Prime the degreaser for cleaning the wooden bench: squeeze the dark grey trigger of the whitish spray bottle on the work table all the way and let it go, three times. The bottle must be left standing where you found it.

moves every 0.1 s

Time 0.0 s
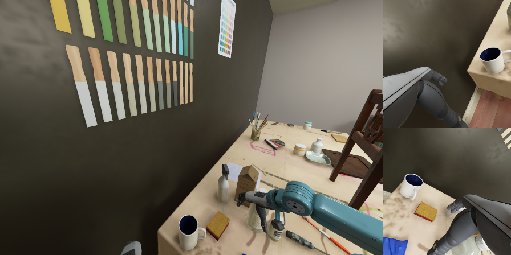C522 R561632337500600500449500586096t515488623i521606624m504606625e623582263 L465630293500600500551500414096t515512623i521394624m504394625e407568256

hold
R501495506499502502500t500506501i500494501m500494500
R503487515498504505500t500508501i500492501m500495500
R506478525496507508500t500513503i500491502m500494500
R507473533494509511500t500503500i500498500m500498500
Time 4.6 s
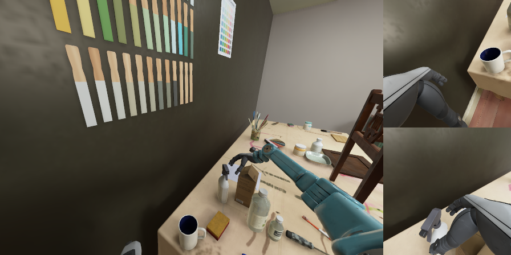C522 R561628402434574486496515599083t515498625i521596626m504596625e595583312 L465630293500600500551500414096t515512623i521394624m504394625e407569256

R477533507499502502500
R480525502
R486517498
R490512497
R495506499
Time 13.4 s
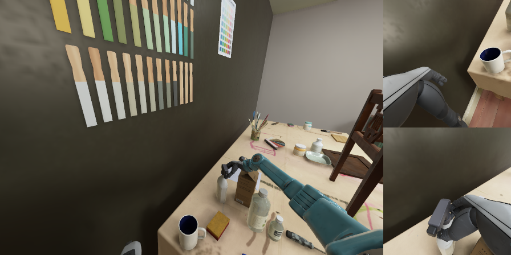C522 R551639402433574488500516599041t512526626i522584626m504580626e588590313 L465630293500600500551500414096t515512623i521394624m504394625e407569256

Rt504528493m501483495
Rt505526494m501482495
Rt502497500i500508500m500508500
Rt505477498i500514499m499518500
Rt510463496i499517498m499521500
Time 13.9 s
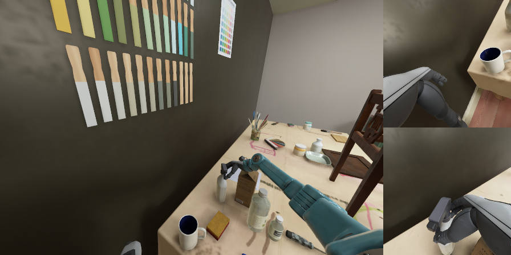C522 R551639402433573488500516599059t516516627i523592625m504587626e588589313 L465630293500600500551500414096t515512623i521394624m504394625e407569256

Rt512463493i499514498m499519499
Rt503476495i499504500m500504499
Rt494488496i500495501m501495500
Rt491500500i500491502
Rt494503501m501495500
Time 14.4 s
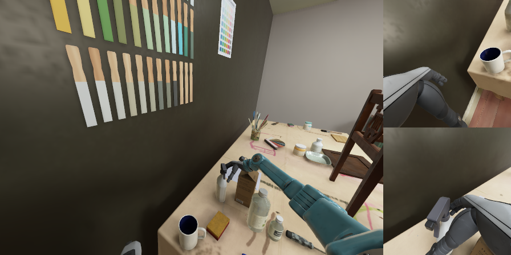C522 R551639402433574488500516599096t518482621i522598625m504597626e588589313 L465630293500600500551500414096t515512623i521394624m504394625e407569256

Rt497504502
Rt499503501i499499500
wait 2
R505495502t500501500
R511488504
R519478505
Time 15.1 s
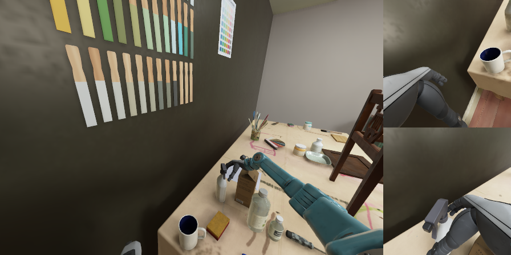C522 R553637403433574488500516599093t515487623i521595626m504595625e589588313 L465630293500600500551500414096t515512623i521394624m504394625e407569256

R524472504
R524468499
R522467493
R519469487
R515473484
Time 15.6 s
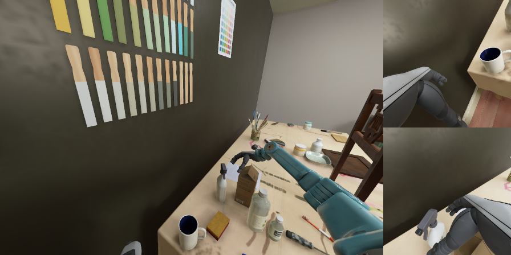C522 R565621401433574489500515599093t515487622i521595626m504595625e598581311 L465630293500600500551500414096t515512623i521394624m504394625e407569256

R511477483e527484483
R507481485e523483485
R503489491
R501496496
hold
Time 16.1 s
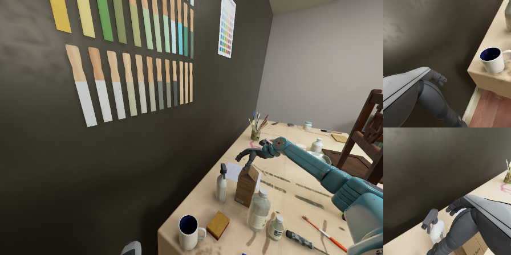C522 R568613395433574488500516599093t515487622i521595626m504595625e607575305 L465630293500600500551500414096t515512623i521394624m504394625e407568256

hold
hold
R500500500
hold
hold
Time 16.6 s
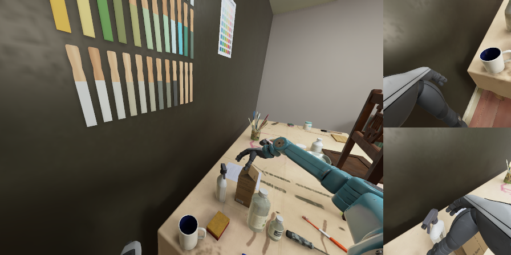C522 R569613395433574488500516599093t515487622i521595626m504595625e607575305 L465630293500600500551500414096t515512623i521394624m504394625e407568256

hold
hold
hold
hold
hold
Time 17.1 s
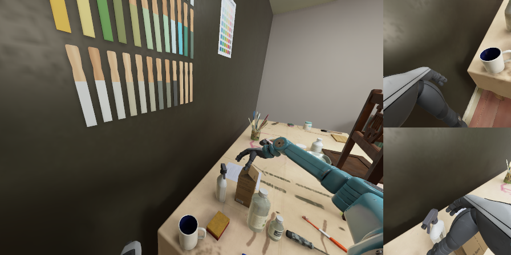C522 R569613395433574488500516599093t515487622i521595626m504595625e607575305 L465630293500600500551500414096t515512623i521394624m504394625e407568256

done
